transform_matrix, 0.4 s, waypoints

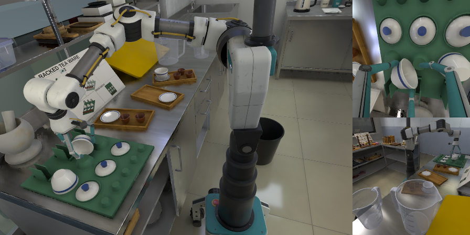R 624 65 919, 7 -21 -98, 68 73 -11, 73, tips 0 -47 199, 28 16 198, -42 25 200. Base. Camera 147 618 1475, 13 -80 -59, -99 -10 -9
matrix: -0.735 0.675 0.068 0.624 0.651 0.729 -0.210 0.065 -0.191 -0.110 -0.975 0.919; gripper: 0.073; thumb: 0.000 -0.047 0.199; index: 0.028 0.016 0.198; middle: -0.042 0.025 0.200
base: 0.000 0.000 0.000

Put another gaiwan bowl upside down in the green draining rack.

matrix: -0.742 0.671 -0.002 0.614 0.671 0.742 0.009 0.092 0.007 0.005 -1.000 0.913; gripper: 0.058; thumb: 0.000 -0.036 0.198; middle: -0.030 0.011 0.198
base: 0.000 0.000 0.001
